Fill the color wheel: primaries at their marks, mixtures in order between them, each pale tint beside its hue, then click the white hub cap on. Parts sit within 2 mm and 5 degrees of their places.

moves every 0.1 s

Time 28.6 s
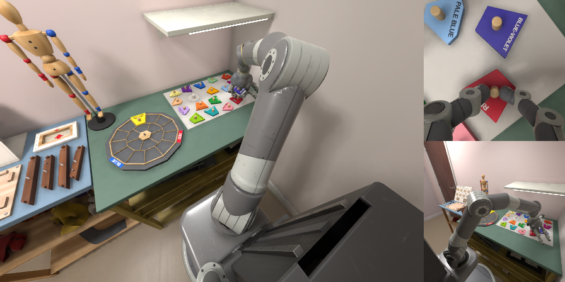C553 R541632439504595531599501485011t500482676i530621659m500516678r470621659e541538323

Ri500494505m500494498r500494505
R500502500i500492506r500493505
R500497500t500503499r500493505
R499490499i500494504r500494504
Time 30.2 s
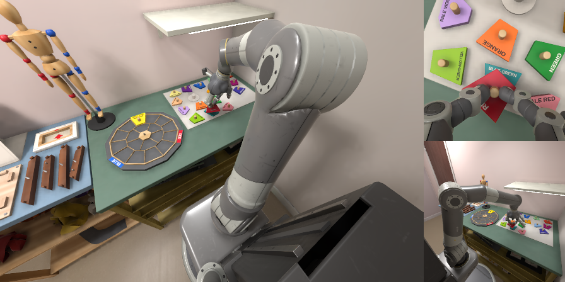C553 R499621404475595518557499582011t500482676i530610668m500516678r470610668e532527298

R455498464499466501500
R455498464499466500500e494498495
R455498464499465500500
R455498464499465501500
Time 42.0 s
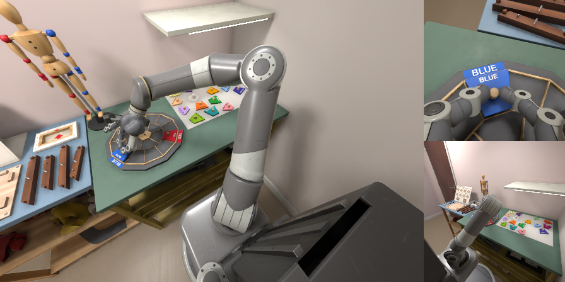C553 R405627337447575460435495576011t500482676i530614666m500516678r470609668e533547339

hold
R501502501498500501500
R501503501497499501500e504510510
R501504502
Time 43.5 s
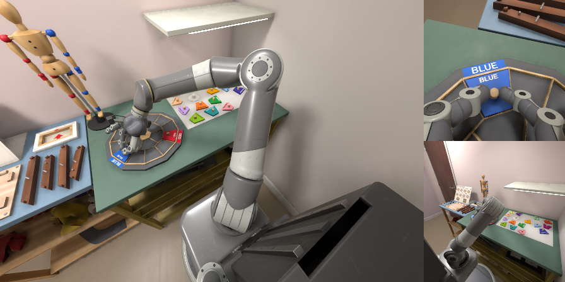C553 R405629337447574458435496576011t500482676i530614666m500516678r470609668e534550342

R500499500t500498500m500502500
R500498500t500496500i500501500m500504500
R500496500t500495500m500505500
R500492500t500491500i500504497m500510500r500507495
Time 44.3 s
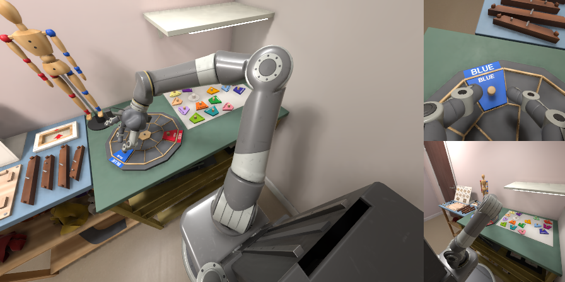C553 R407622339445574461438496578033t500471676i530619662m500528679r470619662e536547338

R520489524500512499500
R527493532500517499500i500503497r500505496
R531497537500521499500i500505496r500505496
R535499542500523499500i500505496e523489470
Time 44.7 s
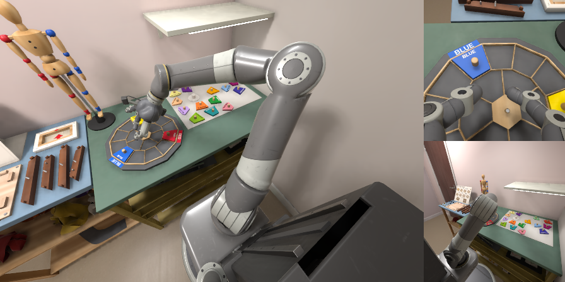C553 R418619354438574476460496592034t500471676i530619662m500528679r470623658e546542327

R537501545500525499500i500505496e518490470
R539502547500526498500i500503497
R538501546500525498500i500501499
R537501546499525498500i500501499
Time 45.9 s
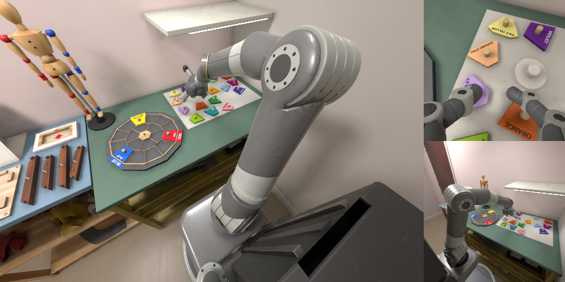C553 R470620420458579545573500569034t500471676i530622659m500528679r470623658e536529304

R531499543500523498500e487502513
R532500543500523499500e485503516
R532500543500524499500e485504519
R531500543500524499500e485506523
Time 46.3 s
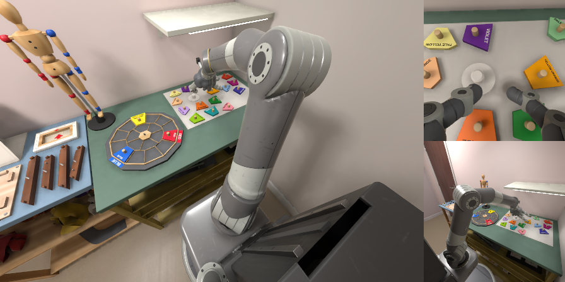C553 R485621440476580555592500539034t500471676i530622659m500528679r470623658e532531312

R530501542499523499500e485509525
R527502538499520499500
R522503531500516499500
R515505523501512499500
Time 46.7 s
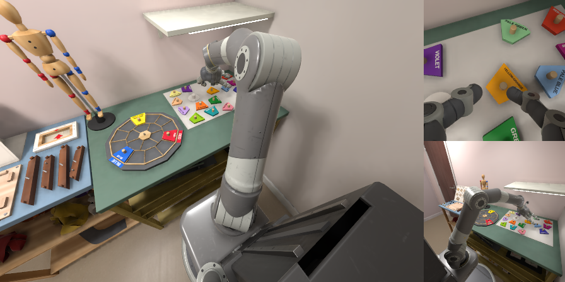C553 R497622455492581558599501512034t500471676i530622659m500528679r470623658e527536323

R509508516501509499500
R505510509500505499500
R503510504500502500500
R501507502
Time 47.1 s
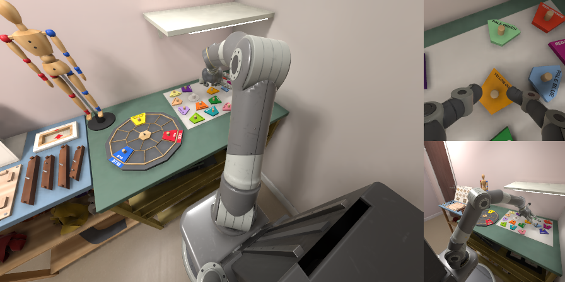C553 R500626459496581558600501505034t500471676i530622659m500528679r470623658e525538327

hold
hold
hold
hold
R501505499t500505500i500503497m500494500
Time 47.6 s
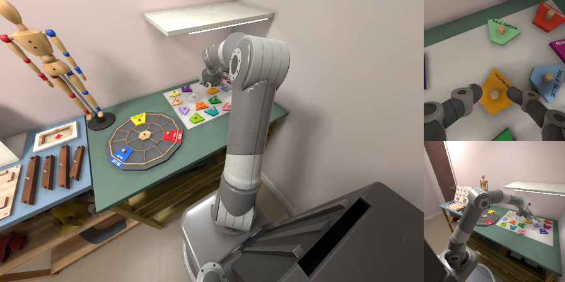C553 R500626459497581559600500505034t500471676i530622659m500528679r470623658e525538327

R501510499500501500500
R501511500t500505500m500494500
R500510500t500505500i500503497m500494500
R501507499t500505500m500494500
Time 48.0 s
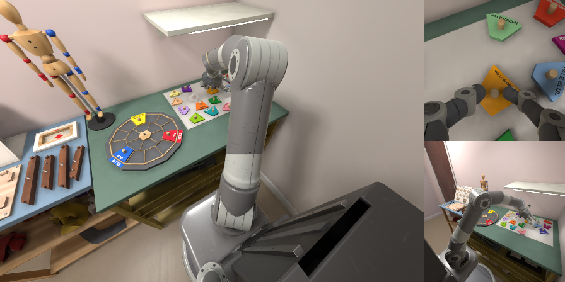C553 R500630459497581559600501504023t500476676i530621660m500521679r470623658e524539329

R500505500t500505500m500494500
R500502500t500505500m500494500
R500501500t500505500m500494500
R500501500t500502500m500497499
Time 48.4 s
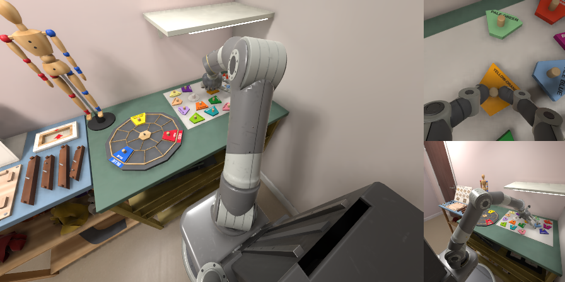C553 R500632459497581559600500504012t500481676i530621660m500515679r470623658e524539329

R500503500t500503499i500503498m500495498r500500499
R500503500i500499500m500494497r500497502
Rt500504498i500497502m500493497r500496503
Ri500494505r500498502
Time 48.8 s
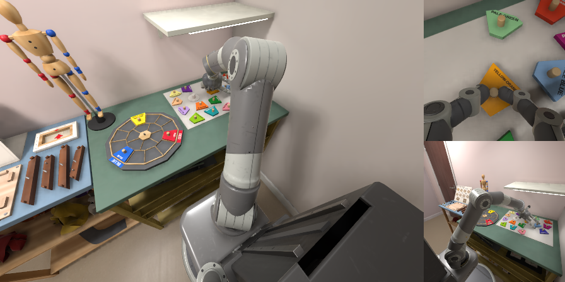C553 R500632459497581559600501504011t500481676i530619661m500515678r470615665e524539329

Rt500504499i500493505m500493498
R500501500i500492506r500502499
R500496500
R499490499
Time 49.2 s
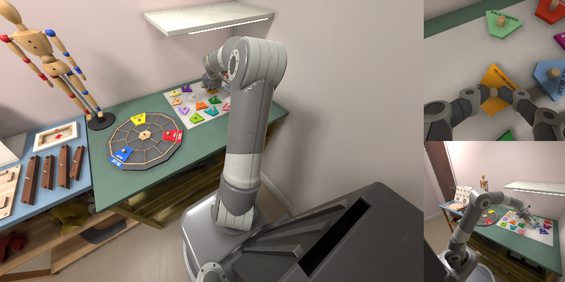C553 R500631459497581559600501504011t500481676i530611667m500515679r470616664e524539329

R496483496500499500500
R492482493500498500500m500494498r500499501
R485485487500496500500
R478488481500494500500
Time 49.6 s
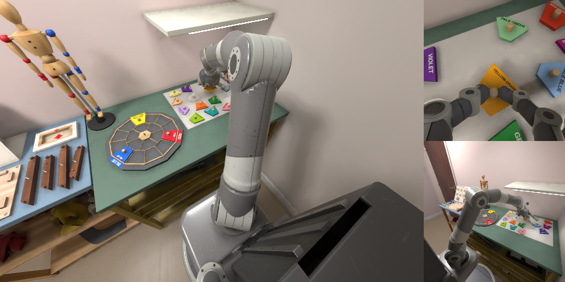C553 R495624454494581559600501509011t500481676i530611668m500515679r470616665e524536324

R471491474500492500500r500500499
R465495470500491499500e498490481
R460497466499490500500e497491480
R457498463499489500500e494491479
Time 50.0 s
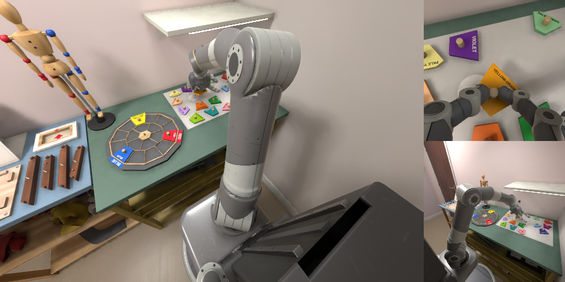C553 R479622440486581557597500523011t500481676i530611668m500515679r470611668e522532315

R456498462500489500500
R457498463500489500500i500499501r500505496
R457498463499488500500
R456498463499488500500
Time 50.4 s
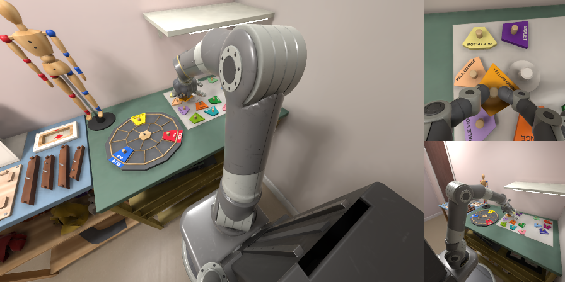C553 R459621423477581554592500540011t500481676i530610668m500515679r470611668e519528306

R456498463500489500500i500500499
R456498463500489501500
R456499463499488501500
R457499464499488500500i500500501
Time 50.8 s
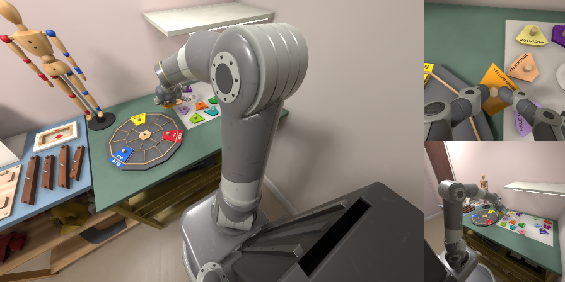C553 R439620406468581549583500555011t500481676i530610668m500515679r470611668e515526299

R459499466500489500500
R462499468500490500500e498499496
R470501474500492500500i500502498e499500500
R477504481499494501500i500505496
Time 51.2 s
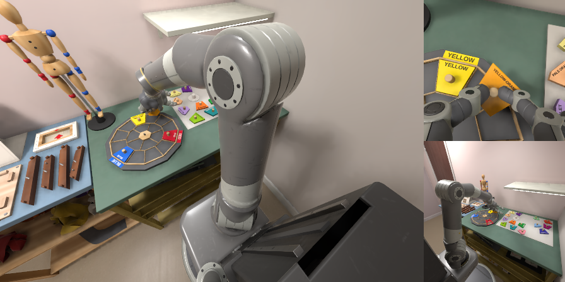C553 R425620394462581545576499565011t500481676i530610669m500515679r470611668e514526296

R483508486499496501500i500504497
R488511491500497500500i500499500
R493513495500498500500
R498513498
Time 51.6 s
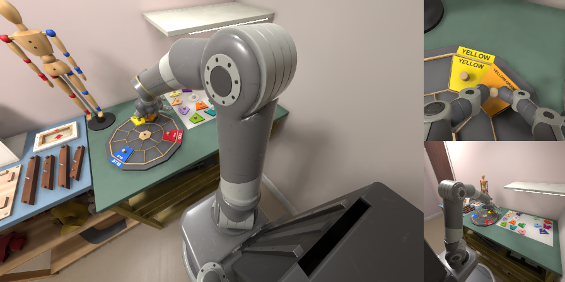C553 R419625389460581543573500569011t500481676i530611667m500515679r470611668e513527299

R500508500i500498501
R500502500
hold
hold
R501502500500500501500
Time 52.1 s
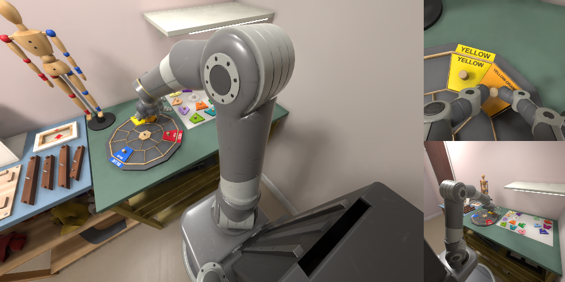C553 R419627389459581543573500569011t500481676i530610668m500515679r470611668e513527300

R502504501500500502500
R502505501
R500505501
R500505500
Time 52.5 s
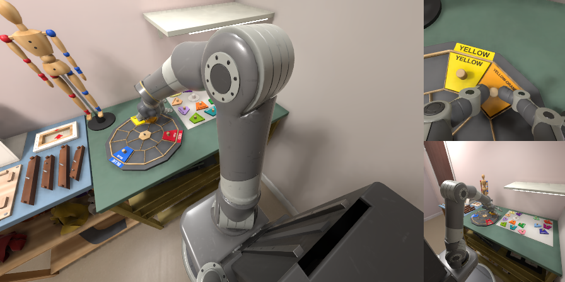C553 R420629390458580543573501569011t500481676i530610668m500515679r470611668e513527301

R500504499
hold
R500500500
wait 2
R500501500t500502499m500497499r500503498
Rt500501500m500499500r500501500
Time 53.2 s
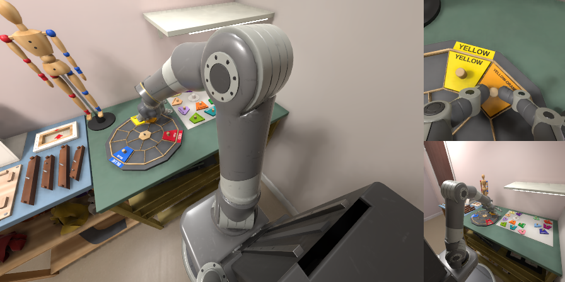C553 R420630390458580543573501569011t500481676i530610668m500515679r470611668e513527301

Rt500498500m500502500
R500500500t500497500m500503500
R500498500t500495500m500504500r500498501
R500496500t500491500i500504497m500508500r500503498
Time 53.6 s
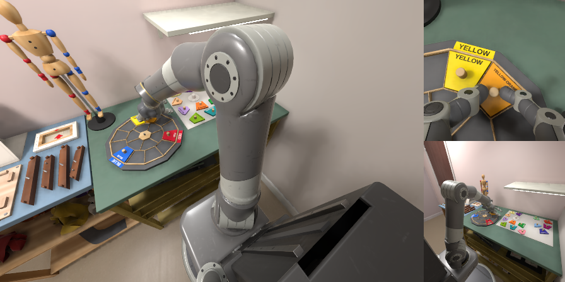C553 R420629390458580543573501569016t500479676i530610668m500518679r470611668e513527301

R500492500t500491500i500509494m500510499r500509494
R501489501i500511492r500511491
R505485503500501500500t500497500i500509493r500509493
R510482505500503501500i500507495r500505496
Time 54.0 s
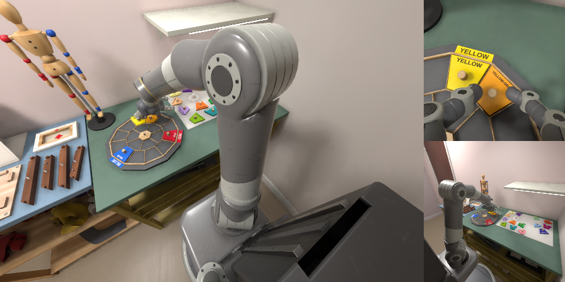C553 R421625390458580543573501568033t500471676i530620661m500527678r470618663e513526298

R519484509501506500500i500505496
R527489514501509500500r500505496
R536495519501512500500r500503497
R544498523502515500500
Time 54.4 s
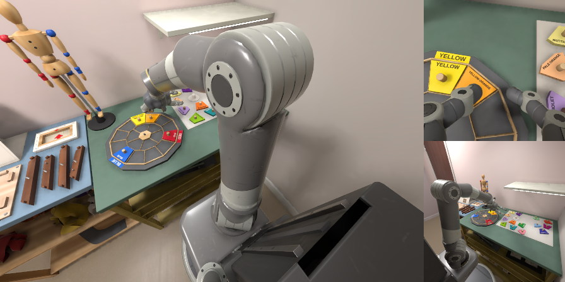C553 R432620396464579549582501558034t500470676i530624657m500528678r470623659e514525291

R549501525502517500500r500502498
R552502526502518500500r500504496
R554502527502518500500
R554501527502518499500
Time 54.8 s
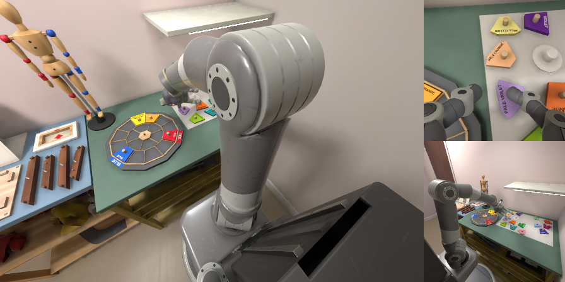C553 R455620408478578559594500535034t500470676i530624657m500528678r470622660e515525289

R551501526502518499500
R546502524502516499500
R537503519502513499500
R529504515502510499500
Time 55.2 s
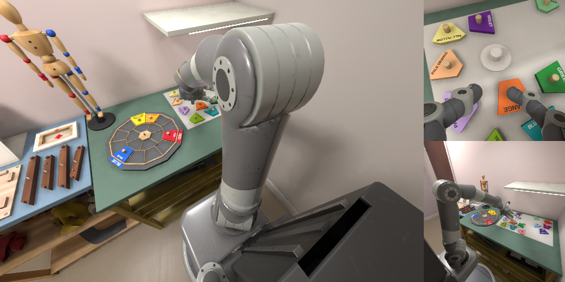C553 R476621419494576564599499511034t500470676i530624657m500528678r470622659e516525293

R519506511501507499500
R513508507501505499500
R508509504501503499500
R503508501
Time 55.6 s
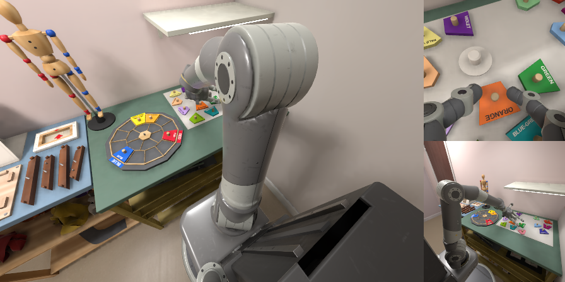C553 R482624422499575566600498504034t500470676i530624657m500528678r470622659e516526296

R500505500
R500502500
hold
hold
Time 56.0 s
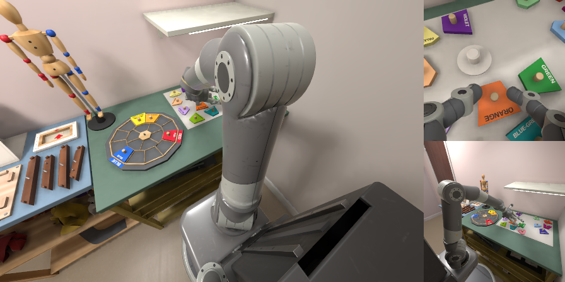C553 R483626423500575566600497503034t500470676i530624657m500528678r470622659e516526297

R501505499499501500500t500505500m500496500r500503497e504501504
R502510498t500506500m500495500
R502512499
R499510499t500506500m500495500
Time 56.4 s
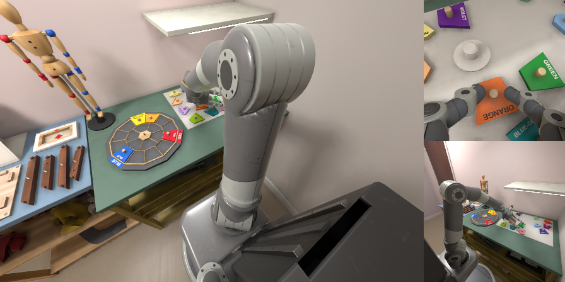C553 R483630422500576565600497503025t500476676i530624657m500523678r470621660e517526299

R500507500t500506500m500495500
R501505500500500501500t500506500m500495500
Rt500506500m500495500
R500501500t500506500m500495500
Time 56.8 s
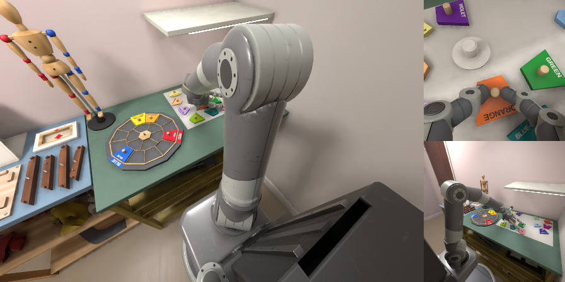C553 R483632422500576565600498502013t500482676i530624657m500518678r470621660e517527300

R500502500t500506500m500495500
R500503500t500502499m500497499r500503497
R500503500t500503498i500495504m500494497r500500499
Ri500493506r500498501
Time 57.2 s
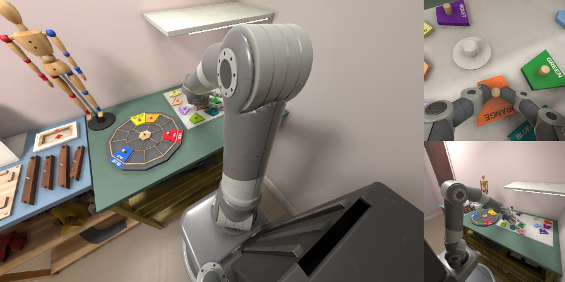C553 R483632422499576566600499503011t500483676i530622659m500518678r470619662e517527301

R500503500i500493506m500495498r500498502
Rt500502499i500492506
R500502500i500493505r500501499
R501496500
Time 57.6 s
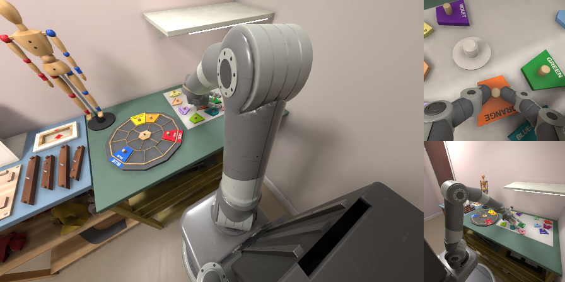C553 R483632422499576565600499503011t500483676i530613666m500518678r470615665e517527301

R500490499i500496503
R498484498500497499500
R496482497500494499500
R494485495500490500500
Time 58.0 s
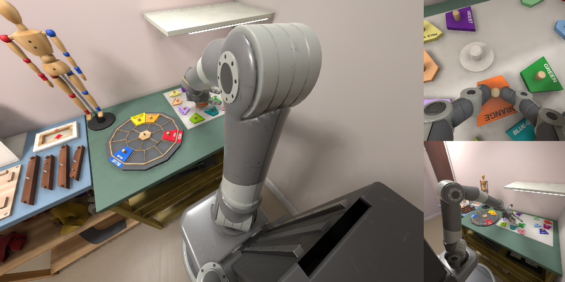C553 R482625421496576565600498509011t500483676i530611668m500518678r470612667e517526296

R491489493500487500500
R490493492500486500500
R491496493499486500500
R491498494500487500500
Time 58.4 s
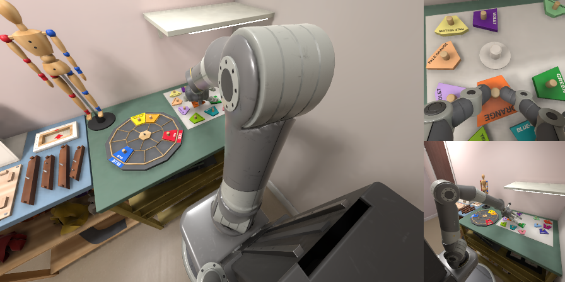C553 R478622418483576563596498529011t500483676i530610668m500518678r470612667e517525291

R491499493500487500500
R491499493500487500500
R491499494500486501500
R490499493499486501500
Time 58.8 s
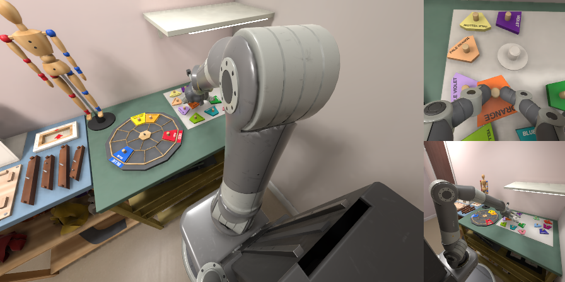C553 R473622414470576558588498548011t500483676i530610668m500518678r470612667e518525289

R490499493500486500500
R489499493500484500500
R486499491500480500500e511501508
R483499488500476500500
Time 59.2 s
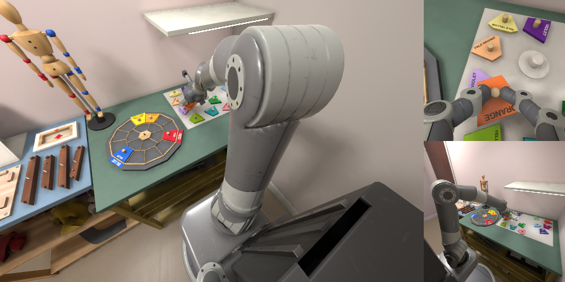C553 R468622411459576551576498565011t500483676i530610668m500518678r470612667e519525291

R480498485500471500500
R478497486500469501500
R477499485499468501500
R477499485499468500500
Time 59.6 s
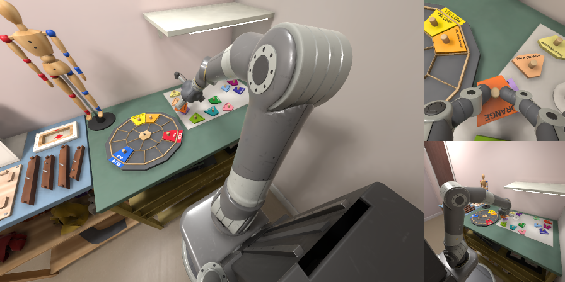C553 R457621403439575523533498594011t500483676i530610668m500518678r470612667e529527300

R477499485500468500500
R477499485500468500500
R476499486499468500500e519523545
R475499486499469500500
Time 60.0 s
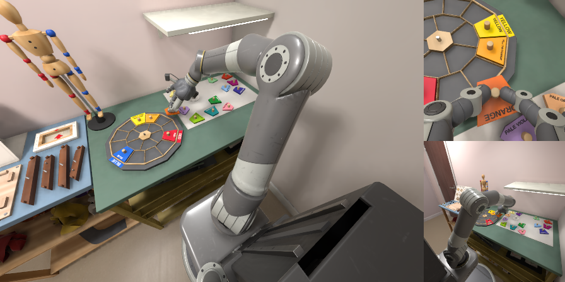C553 R446620396435575491485498599011t500483676i530610668m500518678r470612667e538535318

R477499486499470500500
R478499486500472500500
R481501489500476500500
R485503491500481500500
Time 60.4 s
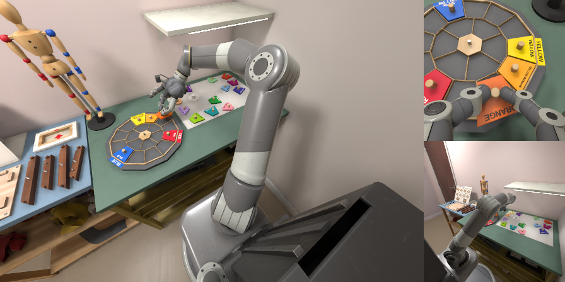C553 R438620389444576467447498585011t500483676i530610668m500518678r470612667e537545335

R489507493500487500500
R492510495499491500500
R495512497499494500500
R497513499
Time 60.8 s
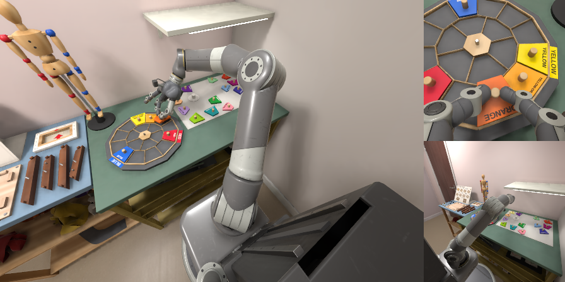C553 R435625387448575459437499577011t500483676i530610668m500518678r470612667e534551342

R499509500
R500504500
hold
R500499500501500500500
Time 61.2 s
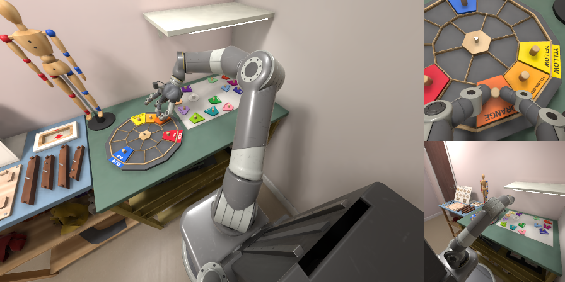C553 R434626387448575459437499577011t500483676i530610668m500518678r470612667e534551343

R500500500
R500501500
R500503501
R500505501
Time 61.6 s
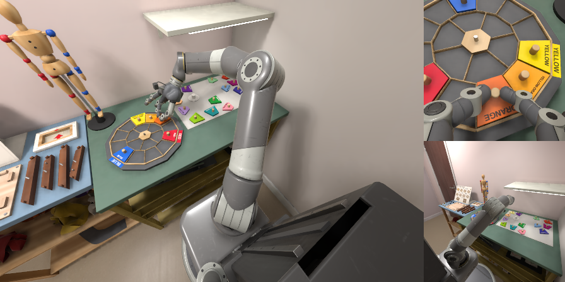C553 R434627388448576460437498577011t500483676i530610668m500518678r470612667e534551344

R500505500
R501505500500501500500
R501504500
R500503500
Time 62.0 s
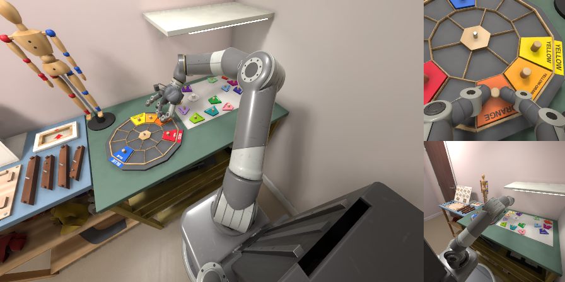C553 R435629388448575460437498578011t500483676i530610668m500517678r470612667e534552344

hold
hold
Rt500501500m500496499r500503498
R500501500m500499500r500501499
Rt500499500m500501500r500501500
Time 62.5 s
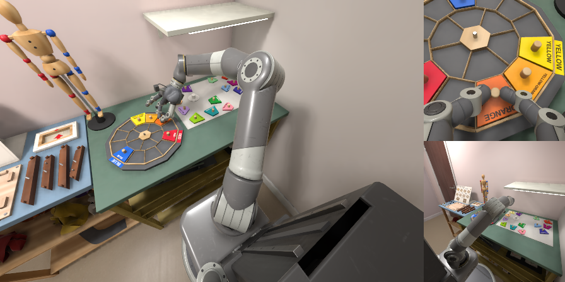C553 R435630388448576460437498578011t500483676i530610668m500518678r470613667e534552344

R500500500t500497500m500502500
R500498500t500496500m500504500
R500496500t500494500i500501499m500505500
R500492500t500489500i500507495m500508500r500506495
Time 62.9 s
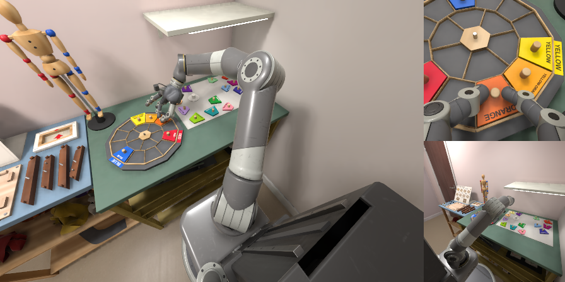C553 R435629388448576460437498578018t500480676i530610668m500521678r470612668e534552344

R500489501i500511492r500510492
R502485505500502500500i500511492
R504483512500505501500i500508494r500509493
R507485523500511501500e506499498
